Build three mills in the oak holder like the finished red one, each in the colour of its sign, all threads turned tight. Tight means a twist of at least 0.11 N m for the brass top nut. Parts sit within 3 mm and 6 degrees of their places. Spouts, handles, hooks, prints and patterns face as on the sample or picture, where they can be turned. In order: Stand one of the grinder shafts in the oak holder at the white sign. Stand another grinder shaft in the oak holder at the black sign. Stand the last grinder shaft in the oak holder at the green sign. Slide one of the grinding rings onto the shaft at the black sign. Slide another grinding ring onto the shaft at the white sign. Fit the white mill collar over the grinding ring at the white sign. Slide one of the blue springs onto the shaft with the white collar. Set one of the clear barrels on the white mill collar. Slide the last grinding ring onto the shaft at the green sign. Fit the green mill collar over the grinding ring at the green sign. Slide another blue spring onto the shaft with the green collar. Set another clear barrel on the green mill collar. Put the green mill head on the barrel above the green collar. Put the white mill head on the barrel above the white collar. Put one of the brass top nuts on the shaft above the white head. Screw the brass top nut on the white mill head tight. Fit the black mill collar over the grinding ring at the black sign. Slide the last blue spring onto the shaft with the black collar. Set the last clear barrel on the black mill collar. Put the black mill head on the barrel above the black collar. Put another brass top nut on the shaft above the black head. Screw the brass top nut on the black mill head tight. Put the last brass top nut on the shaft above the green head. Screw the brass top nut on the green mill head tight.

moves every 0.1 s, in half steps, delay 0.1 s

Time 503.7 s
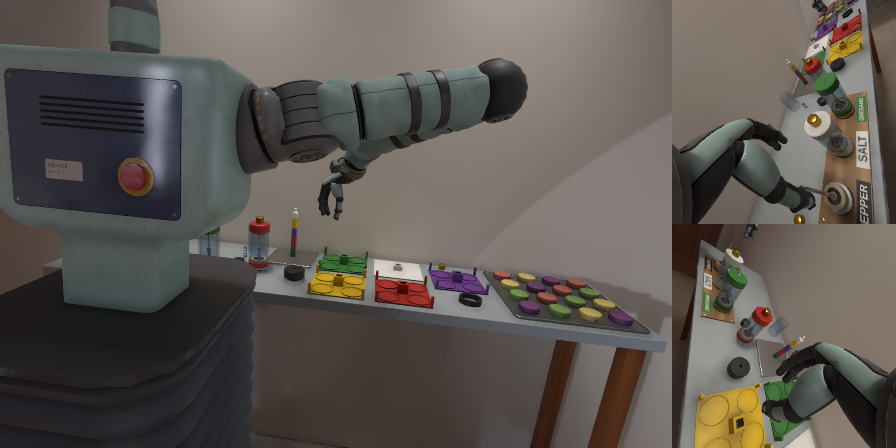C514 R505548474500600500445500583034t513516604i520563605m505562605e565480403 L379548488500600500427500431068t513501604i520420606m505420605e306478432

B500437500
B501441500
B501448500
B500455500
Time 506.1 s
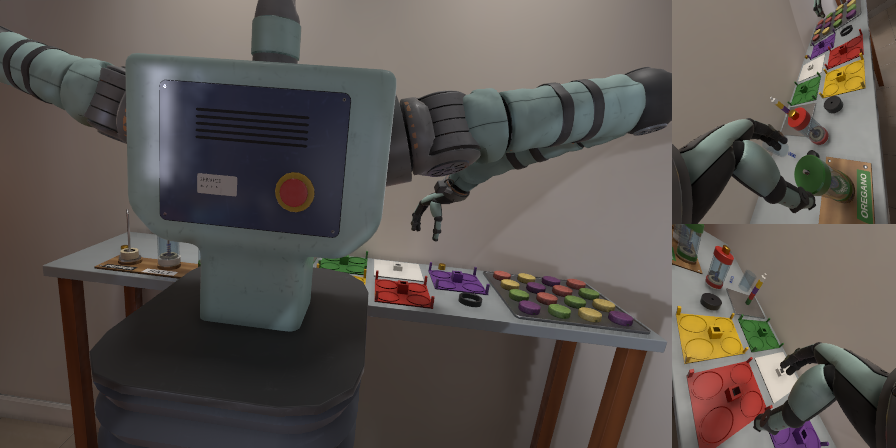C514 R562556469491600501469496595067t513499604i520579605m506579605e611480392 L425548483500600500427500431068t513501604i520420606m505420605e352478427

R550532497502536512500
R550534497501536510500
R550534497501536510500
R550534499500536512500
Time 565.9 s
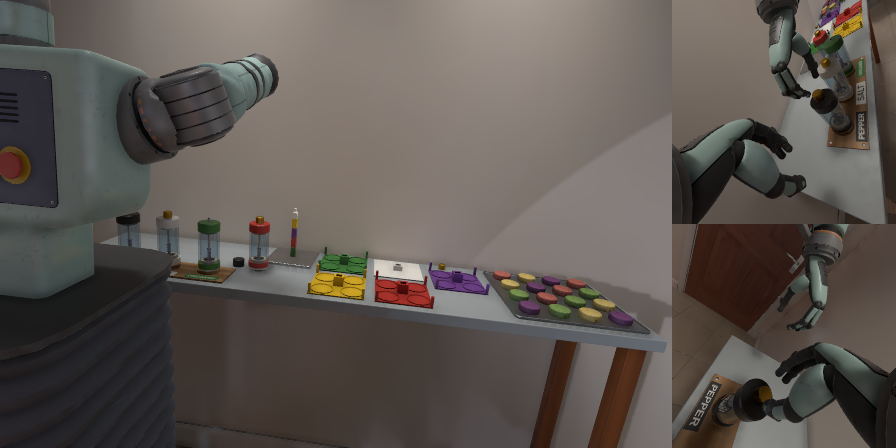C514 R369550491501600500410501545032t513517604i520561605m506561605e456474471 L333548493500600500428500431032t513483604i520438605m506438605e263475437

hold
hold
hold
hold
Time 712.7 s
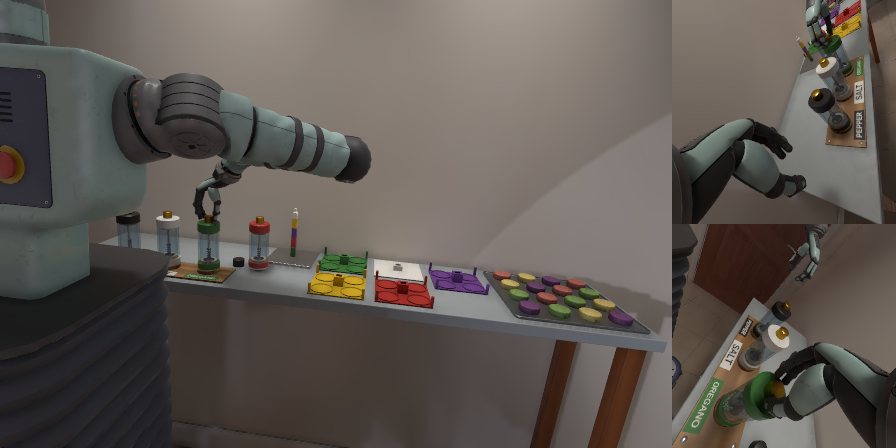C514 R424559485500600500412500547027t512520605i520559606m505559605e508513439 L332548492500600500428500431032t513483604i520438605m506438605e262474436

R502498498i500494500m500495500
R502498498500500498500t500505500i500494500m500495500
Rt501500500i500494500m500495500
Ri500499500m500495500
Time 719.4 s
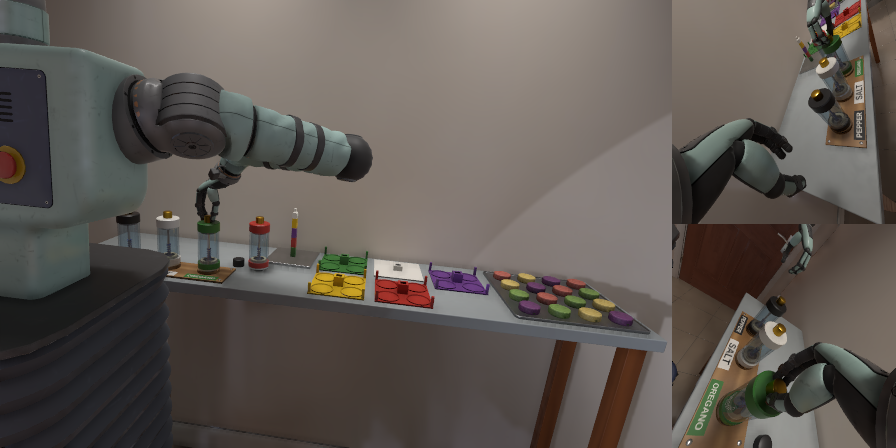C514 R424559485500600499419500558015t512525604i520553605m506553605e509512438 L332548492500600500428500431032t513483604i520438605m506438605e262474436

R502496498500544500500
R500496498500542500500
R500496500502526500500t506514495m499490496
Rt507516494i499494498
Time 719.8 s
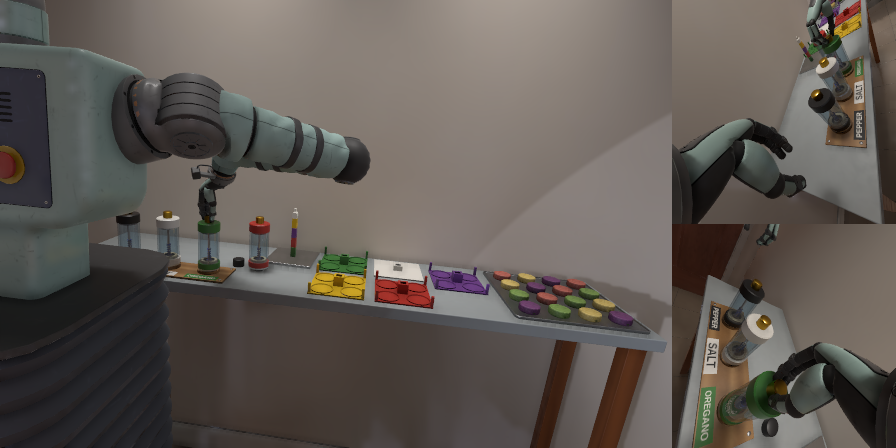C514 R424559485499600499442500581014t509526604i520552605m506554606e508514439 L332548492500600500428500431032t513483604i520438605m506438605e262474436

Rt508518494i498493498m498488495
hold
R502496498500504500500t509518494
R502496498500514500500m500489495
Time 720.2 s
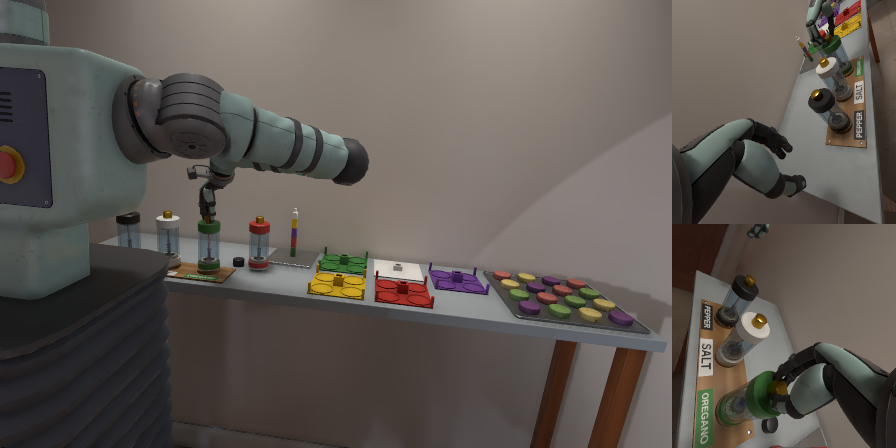C514 R424559485500600500445500584014t509526604i520552605m504552605e507514440 L332548492500600500428500431032t513483604i520438605m506438605e262474436

R499496496500522498500i499490497m501493497
R499498496500524498500
R500498498500524500500
R500496498500522500500i497489496m500495498
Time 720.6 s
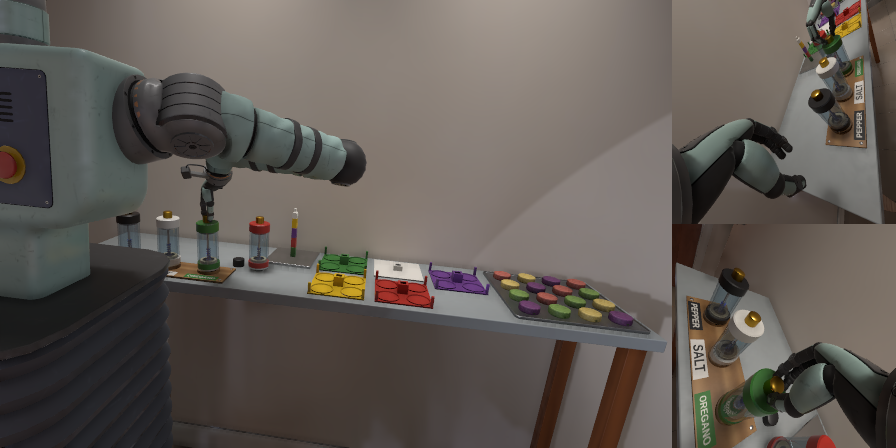C514 R424559485500600500457500590012t512526604i521554606m505549604e506515441 L332548492500600500428500431032t513483604i520438605m506438605e262474436

R500496498500518500500
R500498498500510500500t503514495i497485495m500500501
Rt502508498i498489497m500502501
R501496496t501502499i500496499m500501500
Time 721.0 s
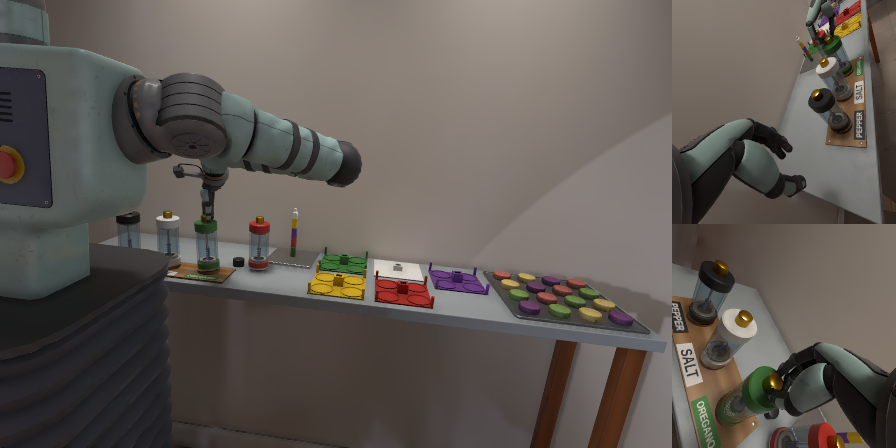C514 R424559485500600500469500595009t513529603i521555606m505545603e504516443 L332548492500600500428500431032t513483604i520438605m506438605e262474436

Rt500499500i500501500
Rt501499500i500502500m500501500
Rt501499500i500502500m500502500
Rt501498500i500502500m500503500
Rt500494500i500505500m500508501
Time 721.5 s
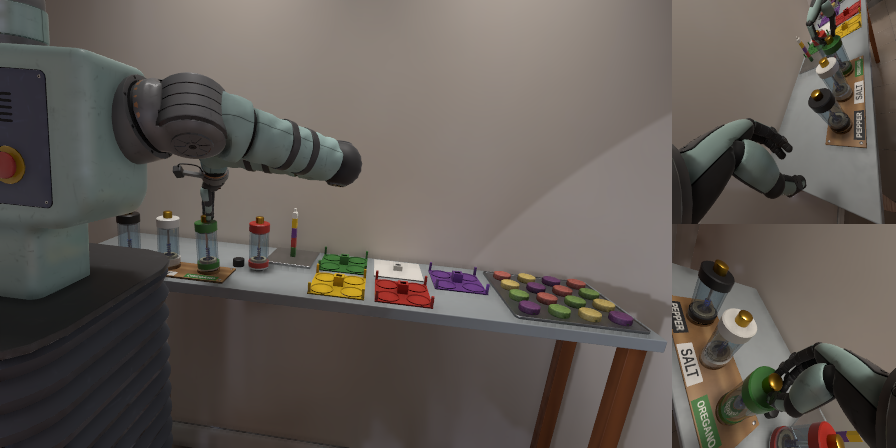C514 R424559485500600500469500595013t514527604i521558606m505546603e504515443 L332548492500600500428500431032t513483604i520438605m506438605e262474436

Rt499490501i499507500m500513502
Ri499504500m500512502
Ri499501499m500509501
hold
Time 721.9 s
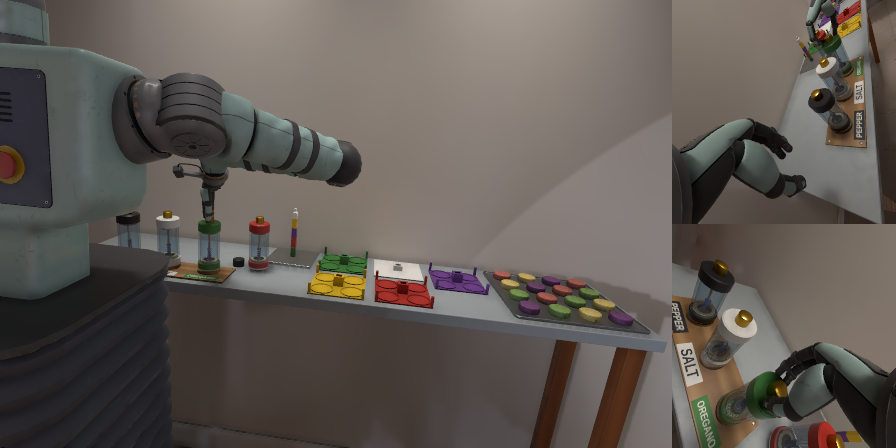C514 R424559485500600500469500595029t513519604i520564606m505558605e504515443 L332548492500600500428500431032t513483604i520438605m506438605e262474436

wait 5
R500496498
hold
R502496498
hold
hold
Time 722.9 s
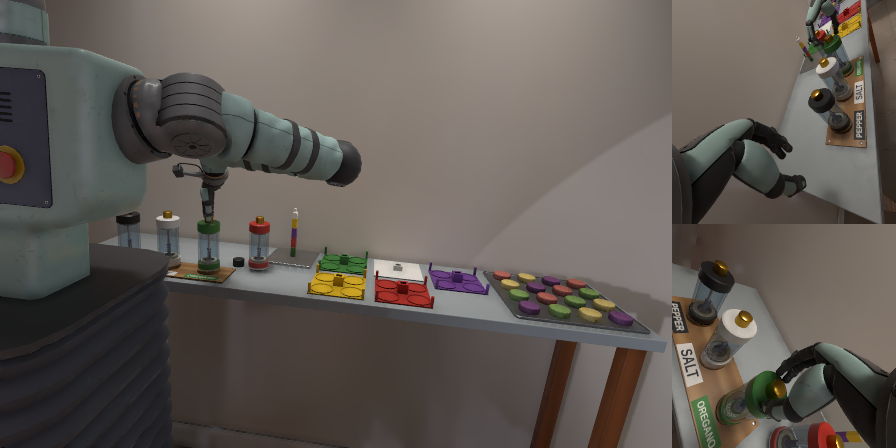C514 R424558485500600500469500595034t513516605i520563605m505562605e504515443 L332548492500600500428500431032t513483604i520438605m506438605e262474436

R500486498
R502474498
R514470502500498500500
R533474502500494500500
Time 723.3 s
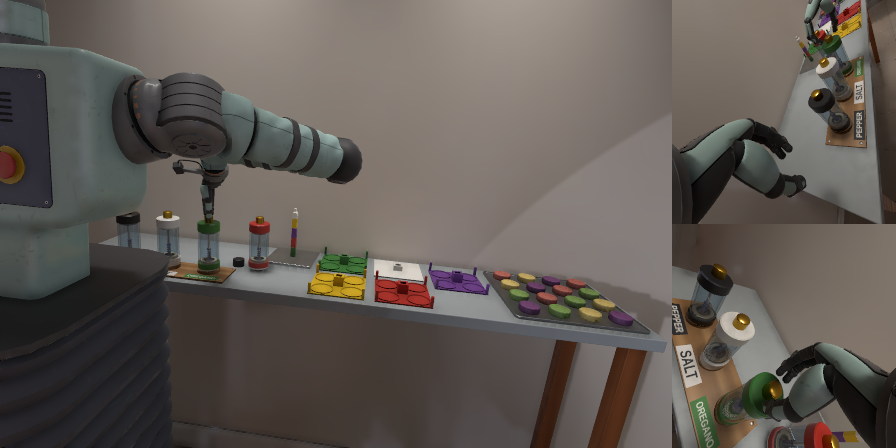C514 R425555485500600500468500595034t513516605i520563605m505562605e505512443 L332548492500600500428500431032t513483604i520438605m506438605e262474436

R556474499500488500500
R578476494500484500500
R591480486500482500500
R594482480500480500500
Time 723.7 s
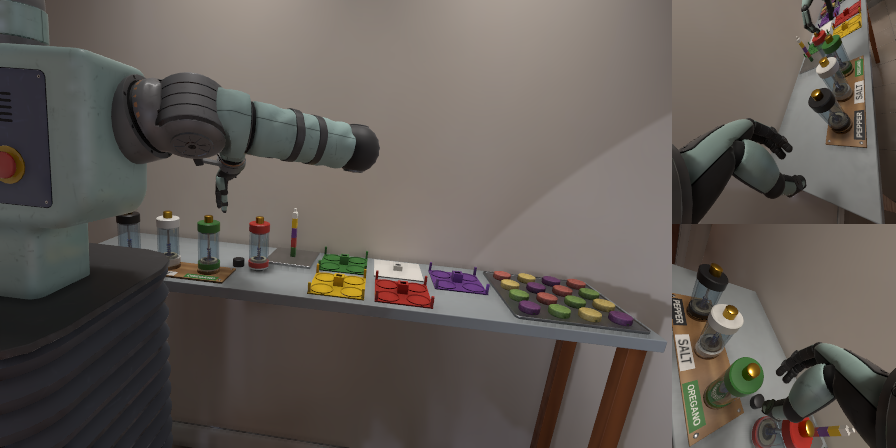C514 R436551485500600500461500592034t513516605i520563605m505562605e513506433 L332548492500600500428500431032t513483604i520438605m506438605e262474436

R590486476500482500500
R579490473500484500500
R560494478500486500500
R540496485500490500500
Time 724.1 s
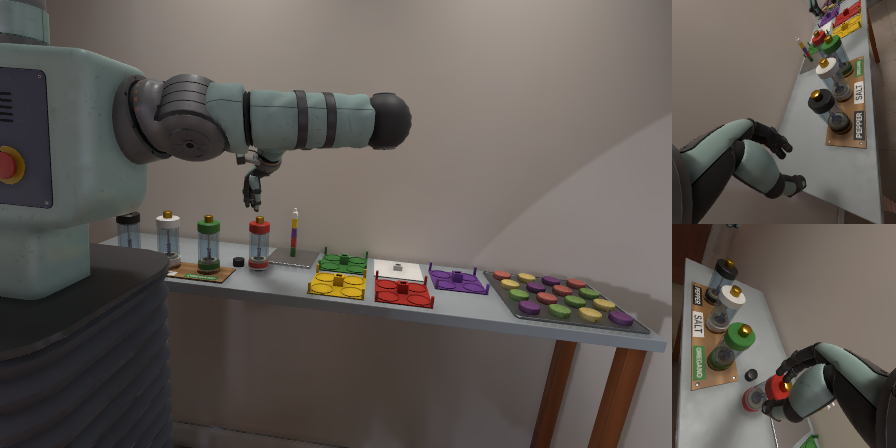C514 R455548480500600500449500586034t513516605i520563605m505562605e521492411 L332548492500600500428500431032t513483604i520438605m506438605e262474436

R519498491
R506498497
hold
hold
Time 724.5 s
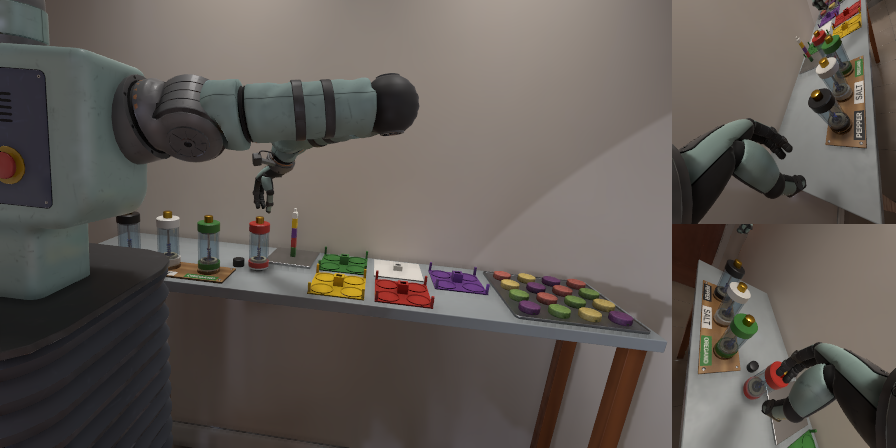C514 R461548479499600500445500584034t513516605i520563605m505562605e521488405 L332548492500600500428500431032t513483604i520438605m506438605e262474436

hold
hold
hold
hold
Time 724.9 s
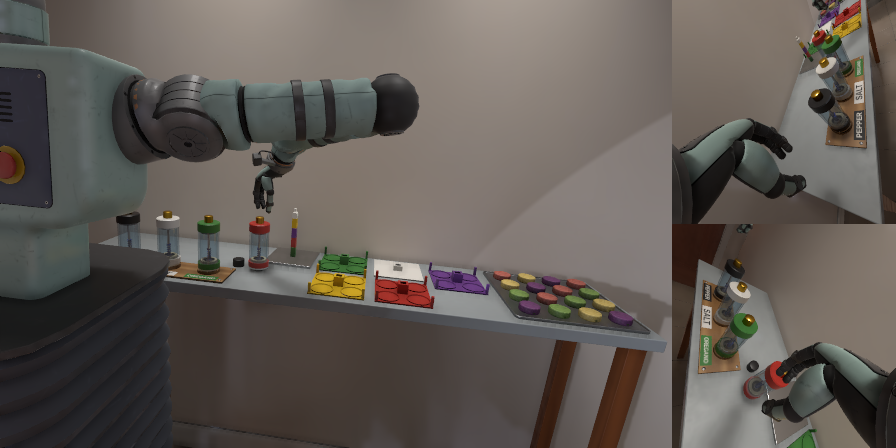C514 R461548479500600500445500584034t513516605i520563605m505562605e521488405 L332548492500600500428500431032t513483604i520438605m506438605e262474436

hold
hold
hold
hold
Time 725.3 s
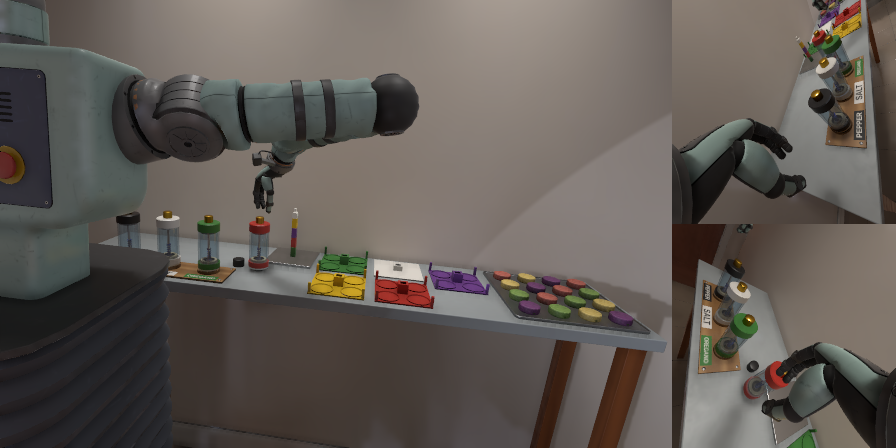C514 R461548479500600500445500584034t513516605i520563605m505562605e521488406 L332548492500600500428500431032t513483604i520438605m506438605e262474436

done
